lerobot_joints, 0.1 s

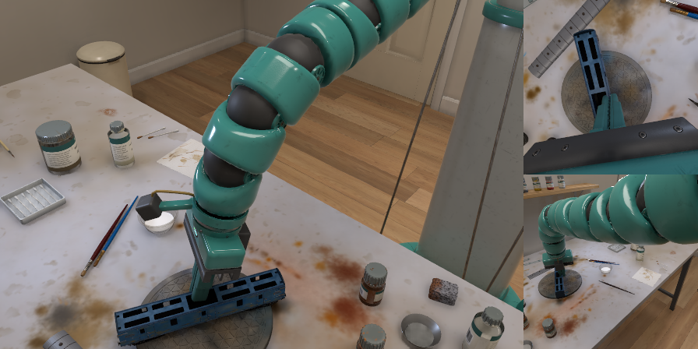R joints -35 19 18 4 12 -22 -149, 764 -142 56, 23 -12 -97, -46 -89 0, 2. Torso joints 809. Camera 1011 201 569, -59 -54 -60, -68 73 0
{"j1.pos": -35.4, "j2.pos": 18.6, "j3.pos": 17.8, "j4.pos": 4.4, "j5.pos": 11.8, "j6.pos": -22.0, "j7.pos": -149.3, "grip.pos": 2, "t1.pos": 809.4}

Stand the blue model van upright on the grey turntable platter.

{"j1.pos": -35.0, "j2.pos": 18.8, "j3.pos": 17.6, "j4.pos": 4.1, "j5.pos": 11.3, "j6.pos": -21.7, "j7.pos": -149.4, "grip.pos": 13, "t1.pos": 809.2}
